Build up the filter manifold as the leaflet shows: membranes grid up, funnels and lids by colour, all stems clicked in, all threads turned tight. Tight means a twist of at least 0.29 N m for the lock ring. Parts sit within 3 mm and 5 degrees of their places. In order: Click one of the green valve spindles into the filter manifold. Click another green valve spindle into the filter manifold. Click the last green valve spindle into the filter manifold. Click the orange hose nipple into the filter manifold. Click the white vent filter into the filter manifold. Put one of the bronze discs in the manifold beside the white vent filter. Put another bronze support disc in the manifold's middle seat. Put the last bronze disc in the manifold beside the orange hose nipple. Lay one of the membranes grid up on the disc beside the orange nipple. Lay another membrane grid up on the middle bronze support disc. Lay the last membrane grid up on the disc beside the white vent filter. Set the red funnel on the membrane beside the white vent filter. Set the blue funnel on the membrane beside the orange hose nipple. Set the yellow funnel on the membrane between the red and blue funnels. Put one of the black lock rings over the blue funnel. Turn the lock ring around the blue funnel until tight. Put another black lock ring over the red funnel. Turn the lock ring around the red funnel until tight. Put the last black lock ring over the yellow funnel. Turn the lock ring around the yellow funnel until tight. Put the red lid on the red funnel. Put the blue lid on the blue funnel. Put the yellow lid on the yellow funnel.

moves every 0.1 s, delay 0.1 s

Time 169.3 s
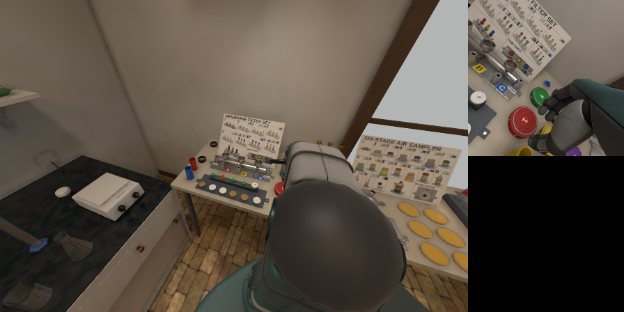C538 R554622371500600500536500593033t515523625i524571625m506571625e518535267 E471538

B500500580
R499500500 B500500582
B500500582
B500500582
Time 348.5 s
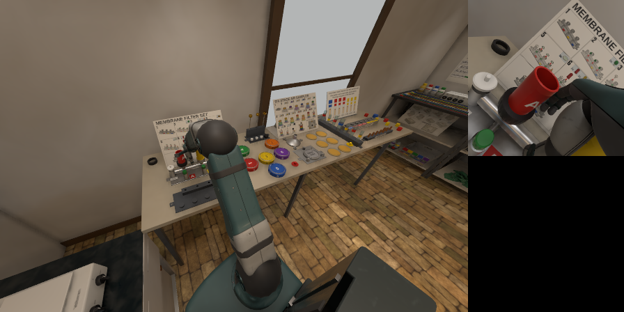C541 R434651423496600507454492588059t516508624i523579626m506585625e488554328 E462541

R473500500505496502500i500507500
R483500482502496500500i500505500
R482502477497495498500t503501501
R477504484494495495500t508503502
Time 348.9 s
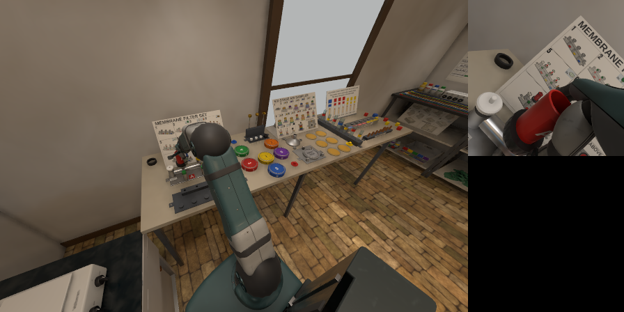C541 R423651420493599511448487585065t508505623i523585626m506585625e483556329 E462541

R473503496494496496500t509505501
R473502502496496497500t507508501
R481499486497496498500t504508500
R495497465497496498500t501506500
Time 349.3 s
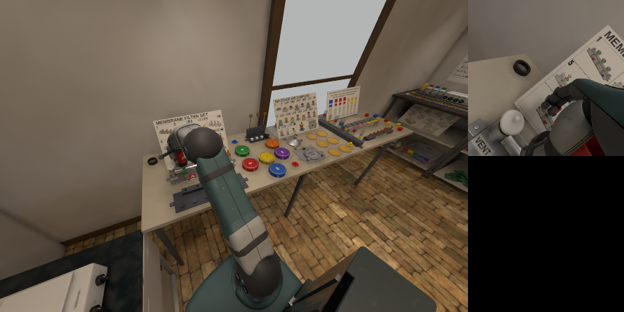C541 R413652417498600503442497582063t518507625i524585626m506585625e479560330 E462541

R514497463497498498500t498500500
R527501476498502499500t497498500
R522502501497504498500t497497500
R511499521495504497500
